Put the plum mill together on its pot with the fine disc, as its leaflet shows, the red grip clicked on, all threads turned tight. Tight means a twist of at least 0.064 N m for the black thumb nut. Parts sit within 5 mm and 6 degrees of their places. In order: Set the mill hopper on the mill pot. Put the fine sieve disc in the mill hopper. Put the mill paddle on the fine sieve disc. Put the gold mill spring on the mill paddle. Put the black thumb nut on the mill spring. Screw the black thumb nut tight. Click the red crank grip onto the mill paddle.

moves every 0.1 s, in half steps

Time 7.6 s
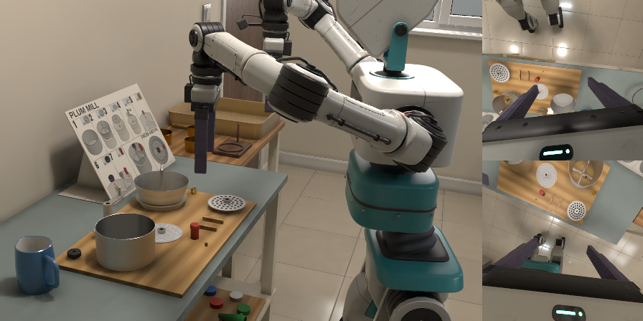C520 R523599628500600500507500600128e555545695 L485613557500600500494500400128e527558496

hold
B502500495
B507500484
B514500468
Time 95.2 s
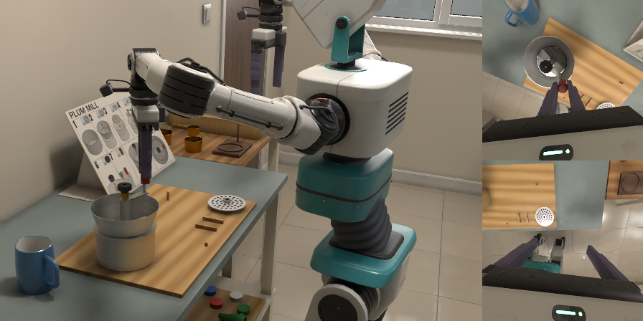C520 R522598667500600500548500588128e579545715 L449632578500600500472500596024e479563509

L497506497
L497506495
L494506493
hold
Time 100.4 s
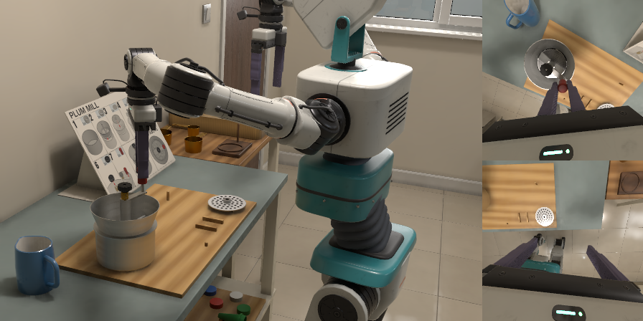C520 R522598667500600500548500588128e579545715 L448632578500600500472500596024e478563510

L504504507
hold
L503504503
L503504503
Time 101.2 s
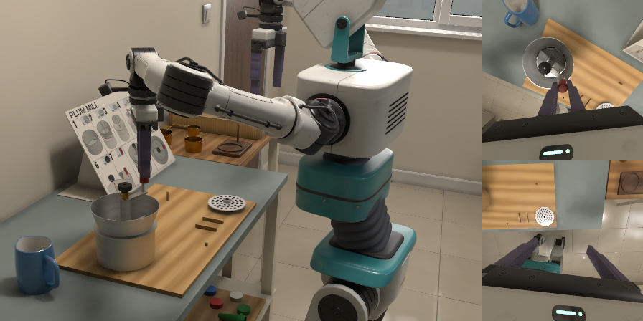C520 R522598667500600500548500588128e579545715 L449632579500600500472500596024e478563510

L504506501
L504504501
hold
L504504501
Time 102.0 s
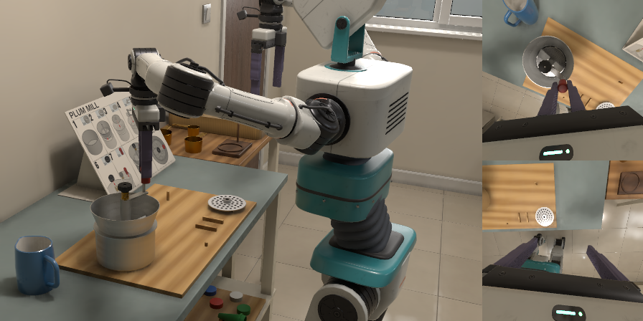C520 R522598667500600500548500588128e579545715 L449632579500600500472500596024e478563510

hold
L501506496
L499506494
L499504494
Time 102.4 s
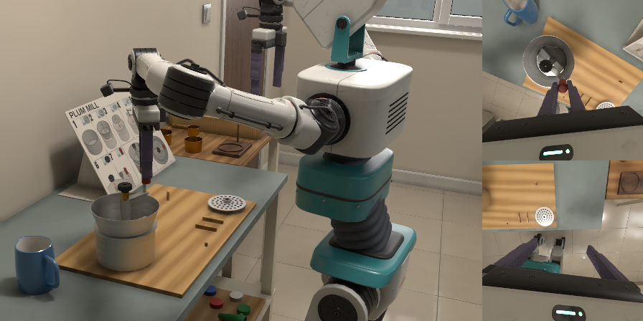C520 R522598667500600500548500588128e579545715 L450632579500600501472499596024e479563509

L498504492
L498506492
L497506495
L497504495
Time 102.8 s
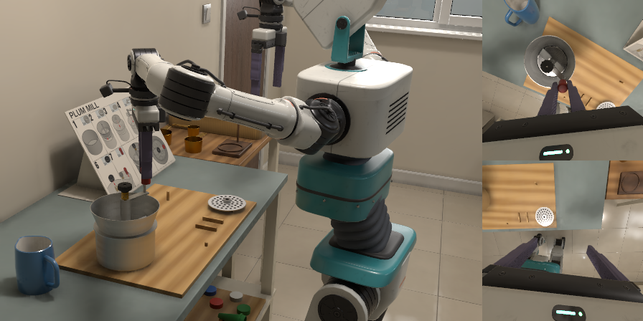C520 R522598667500600500548500588128e579545715 L450632578500600501472499596024e479564508

hold
L495504497
L495506497
L497506497
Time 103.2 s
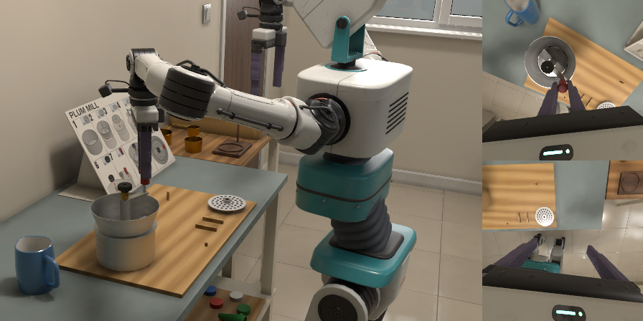C520 R522598667500600500548500588128e579545715 L449632577500600501472499596024e479564508

L497504495
L495504495
L493504497
hold
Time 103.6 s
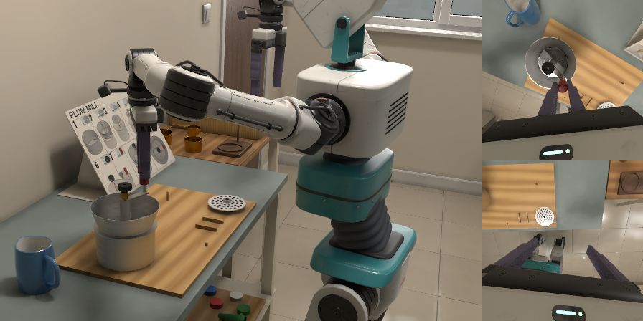C520 R522598667500600500548500588128e579545715 L449632577500600501472500596024e479564508

L496504499
L494504501
hold
L496506499
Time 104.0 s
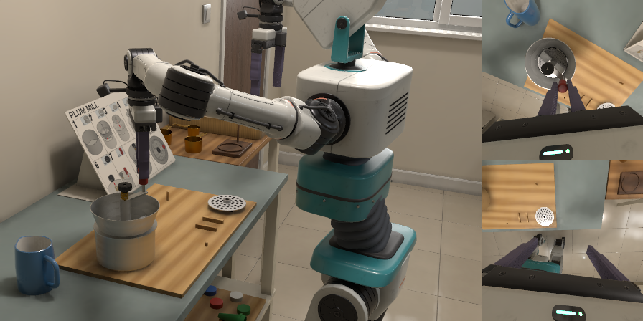C520 R522598667500600500548500588128e579545715 L448632577500600500472500596024e479564509

L496504499
L496504501
hold
L498506500
L498506502
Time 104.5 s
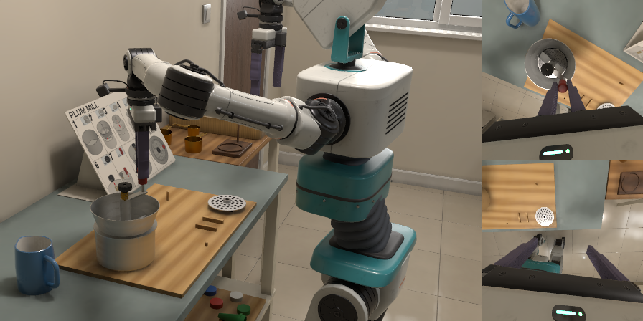C520 R522598667500600500548500588128e579545715 L448632578500600500472500596024e479563509

L497504505
hold
L501504506
hold
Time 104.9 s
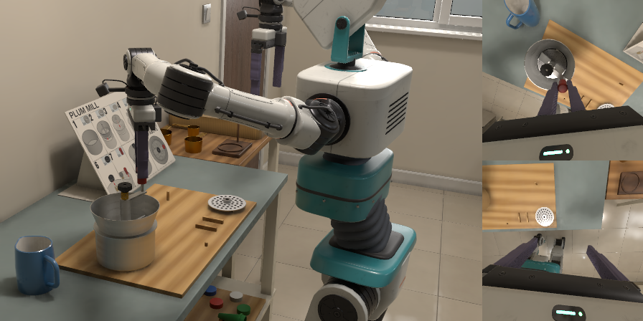C520 R522598667500600500548500588128e579545715 L447632578500600500472500596024e478563510

L501504506
L503504505
L503504505
L503504505
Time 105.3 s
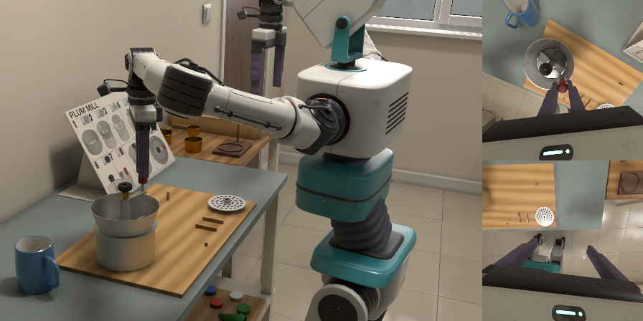C520 R522598667500600500548500588128e579545715 L448632579500600500472500596024e478563510

hold
L505504503
hold
L504504501
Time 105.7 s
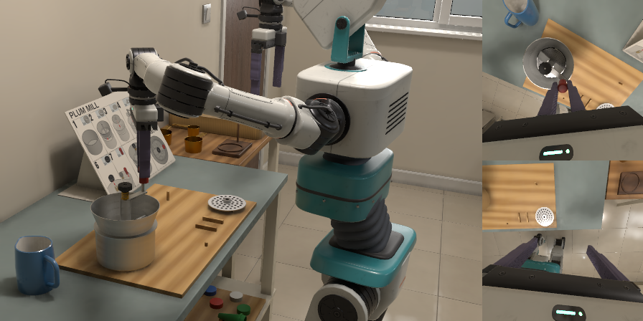C520 R522598667500600500548500588128e579545715 L448632579500600500472500596024e478563510

hold
L504504499
L504504499
L504504499
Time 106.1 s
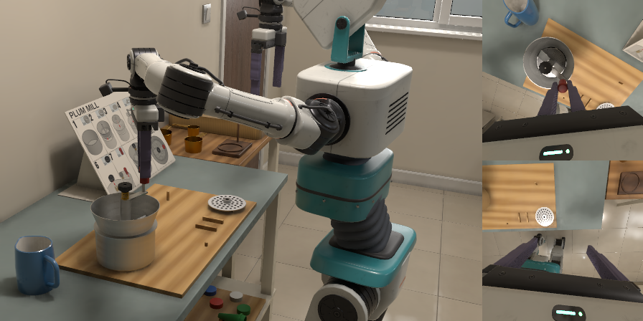C520 R522598667500600500548500588128e579545715 L449632579500600500472500596024e478563510

L504504499
L503504497
L501504496
hold
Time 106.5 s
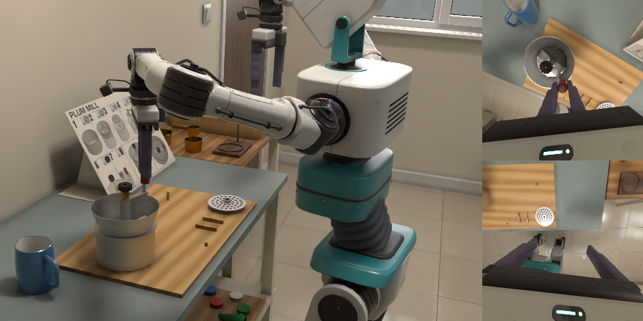C520 R522598667500600500548500588128e579545715 L449632579500600500472500596024e479563509

L497504495
L495504495
L495504497500504500500
L496506499
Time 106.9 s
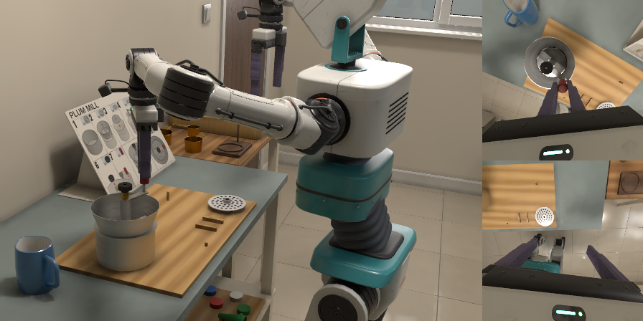C520 R522598667500600500548500588128e579545715 L449632578500600501472499596024e479564509

L496506499500498500500
L497504497498492500500
L498504498
L498504498500500500500
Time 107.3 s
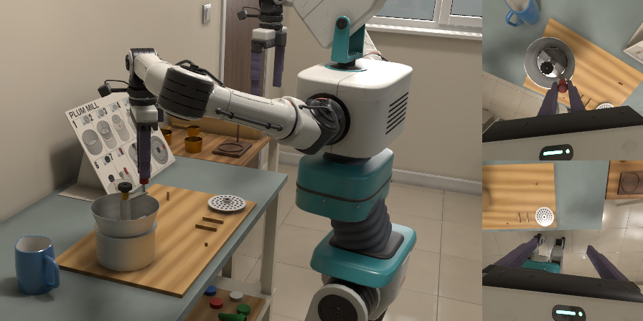C520 R522598667500600500548500588128e579545715 L449632578500600500470500596024e479564509

L498504498500506500500
L500506500500506500500
L500504500498500500500
L498504500500494500500
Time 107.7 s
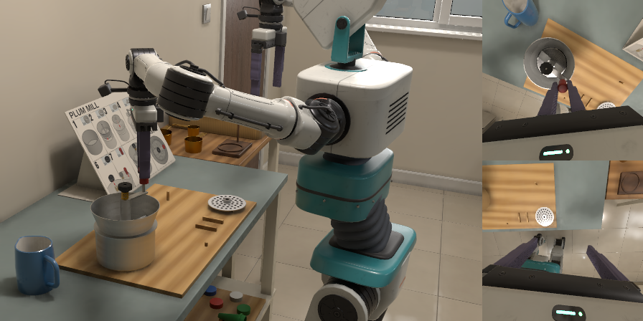C520 R522598667500600500548500588128e579545715 L448632578500600500473500596024e478564509

L500504500500494500500
L502504502500498500500
L502504502500506498500
L500504500500508498500
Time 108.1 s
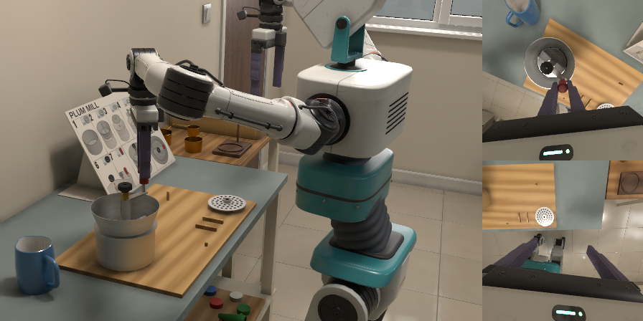C520 R522598667500600500548500588128e579545715 L449632578500600500472500596024e478564509

L502504500
L504504501500496500500
L502504500500492500500
hold
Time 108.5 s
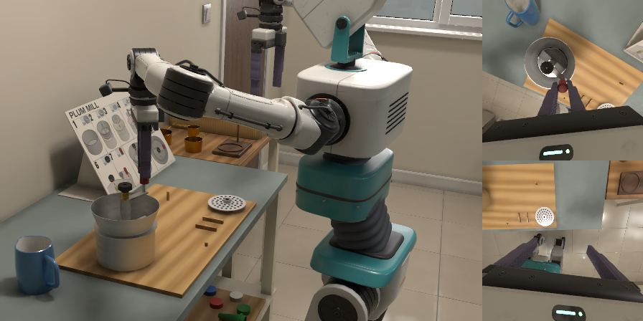C520 R522598667500600500548500588128e579545715 L449632578499600500471500596024e478564509

L500502500502502498500
L500504500502508498500
L498504498
L498504500500498500500
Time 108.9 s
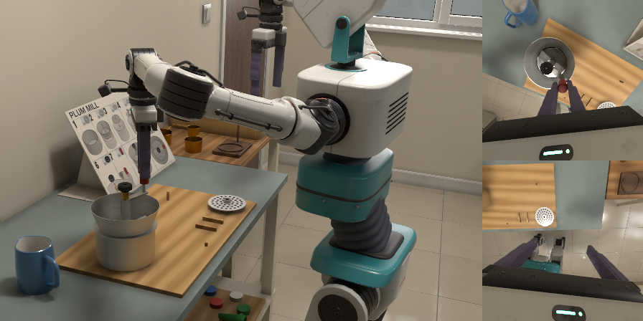C520 R522598667500600500548500588128e579545715 L449632578500600501474500596024e478564509

hold
hold
L500514500
L500526500
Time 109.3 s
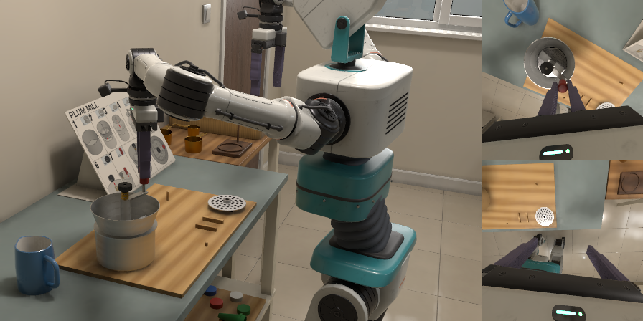C520 R522598667500600500548500588128e579545715 L449632578500600501472500596024e478564509

L500538498
L500548498
L499560496
L497562497
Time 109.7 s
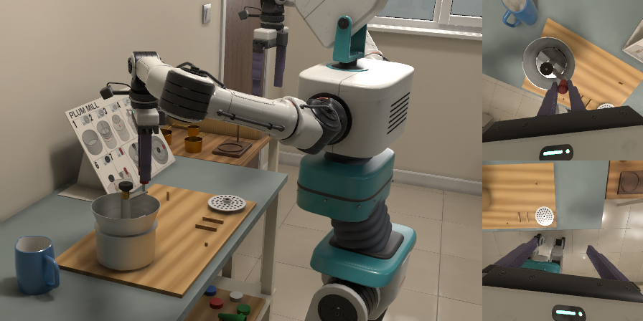C520 R523598667500600500548500588128e579545715 L449635579499600501472498596024e478565508

L499548496
hold
hold
hold
L501542494
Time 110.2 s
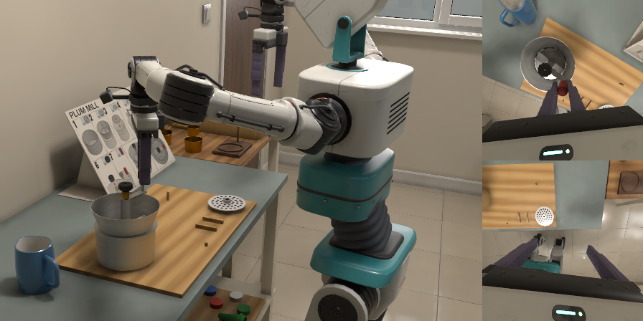C520 R523598667500600500548500588128e579545715 L448636579498600502472498596024e478566508

L501546494
L501546494
hold
hold
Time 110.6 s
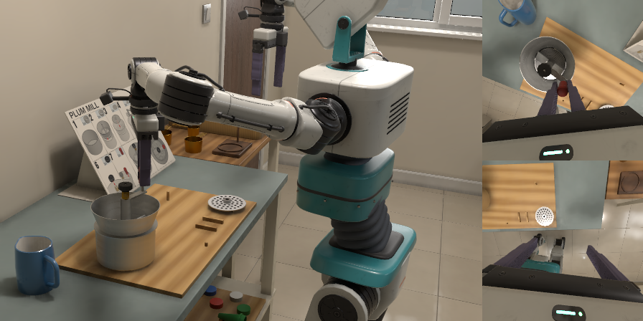C520 R523598667500600500548500588128e579545715 L448637579498600502472497596024e478566508

L501524494
L501508494497496495500
L502496500497482497500
L502486502498462498500
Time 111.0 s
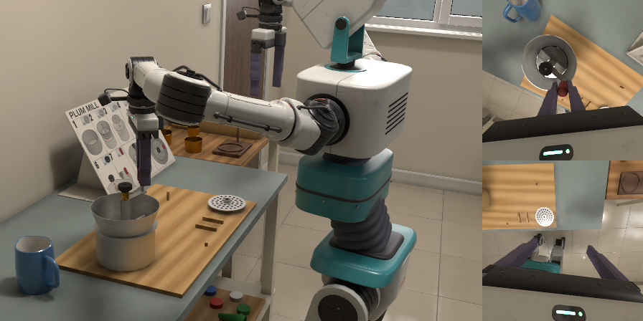C520 R522599667500600500548500588128e579545715 L449636578500600500463500593024e478566509

L503482505498442500500e502480508
L504484509500430500500e504478507
L506488507500430500500
L503490505500438500500
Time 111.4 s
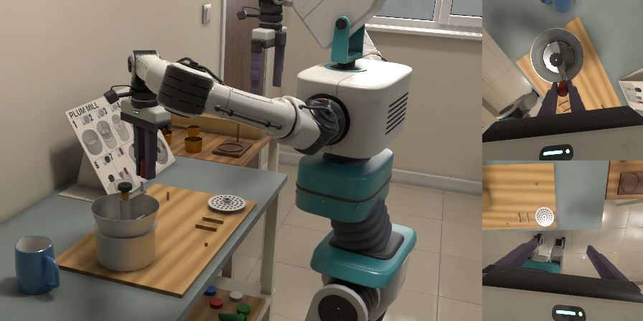C520 R522598667500600500548500588128e579545715 L450633580500600500423500564024e478562510

L503494503500464500500
L500498502500488500500
hold
hold
hold
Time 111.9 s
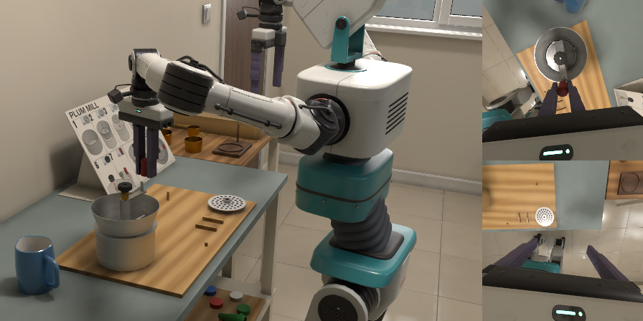C520 R522598667500600500548500588128e579545715 L450632580500600500417500555024e478562511

L491508498501500496500
L485514495501500494500
L489510496501500496500
L496504499
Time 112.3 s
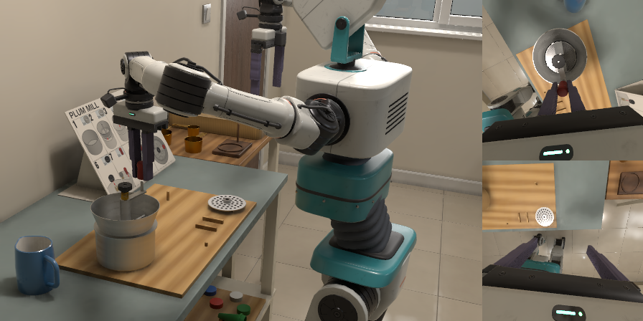C520 R522598667500600500548500588128e579545715 L448634579503600501417503555024e478563511

hold
hold
hold
L500510500
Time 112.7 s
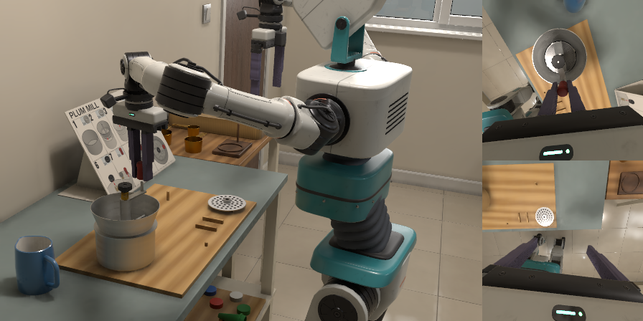C520 R522598667500600500548500588128e579545715 L447634579503600501417502555024e478563511

L500518500
L500514500
hold
hold
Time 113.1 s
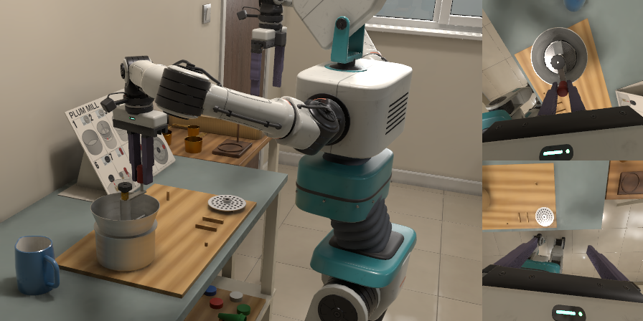C520 R522598667500600500548500588128e579545715 L447637580503600501417502555024e477564511

L500512500
L500522500
L500528498
L498524500
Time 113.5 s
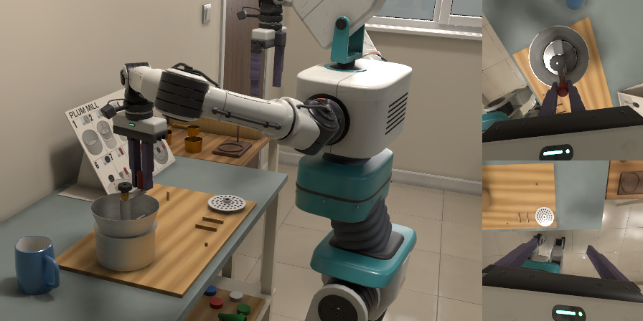C520 R522598667500600500548500588128e579545715 L447640579503600501417502555024e477565511

L500524500
L500522500
hold
L500514498
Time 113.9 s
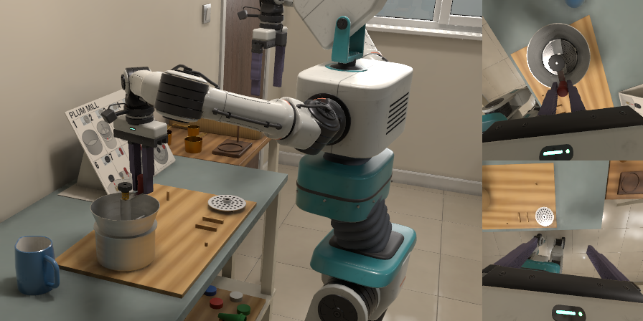C520 R522598667500600500548500588128e579545715 L448643580503600501417502555024e476566511

hold
hold
L498504498
L498494498
hold
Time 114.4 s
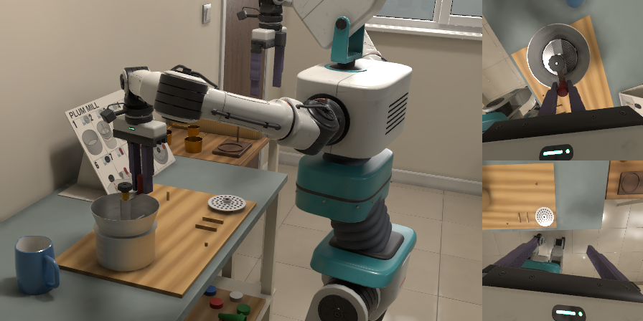C520 R522599667500600500548500588128e579545715 L447643580504600501417503555024e476566511

L500494498
hold
hold
hold
L500496502500500500517
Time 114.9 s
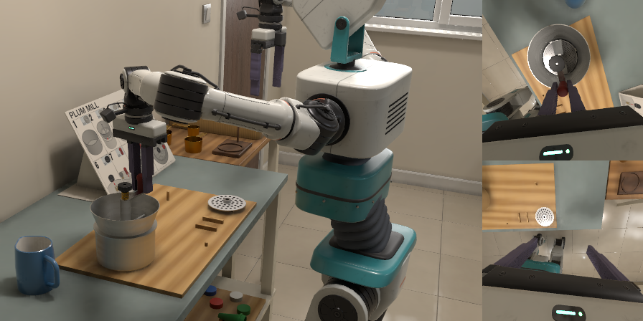C520 R522598667500600500548500588128e579545715 L447642579504600501417503555024e477566511

hold
hold
hold
L500500500
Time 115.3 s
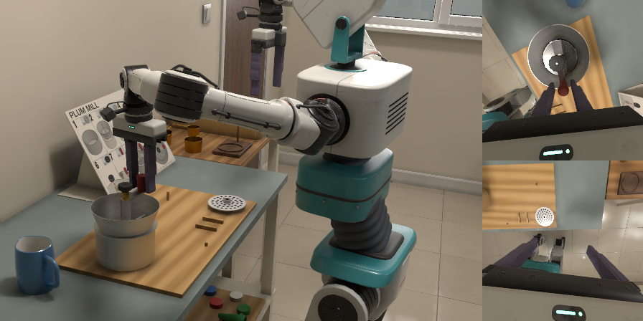C520 R522598667500600500548500588128e579545715 L447642580504600501417502555041e476566511

hold
hold
hold
L500476500
L500452500e508478498
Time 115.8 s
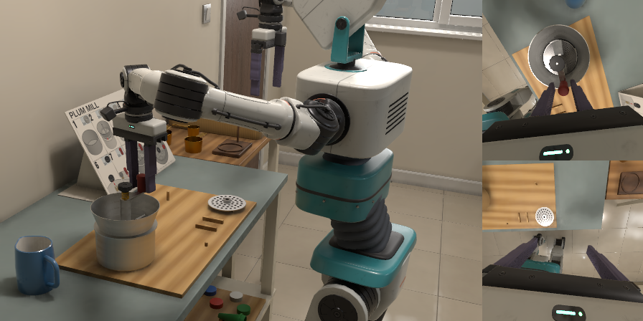C520 R522598667500600500548500588128e579545715 L447640580504600501417503555041e477565511

L504434499
L513430495
L538438485
L565450477
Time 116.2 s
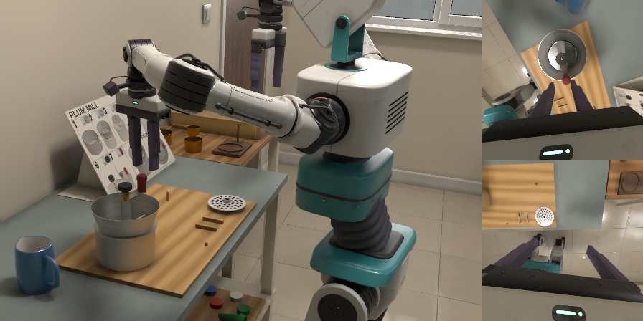C520 R522599667500600500548500588128e579544715 L451626578503600501417502555041e480561509

L578464472
L582476471
L568486476
L551492482e517504478
